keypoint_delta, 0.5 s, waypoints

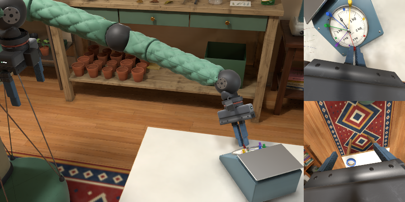R -336 443 724, 0 100 0, 23 0 97, 110. L 284 738 825, 22 78 -59, -80 49 34, 8. Camera 783, -2 56 83, 100 3 0

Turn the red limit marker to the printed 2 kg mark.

R500500500500500500500500500 L489502498492498495506500503
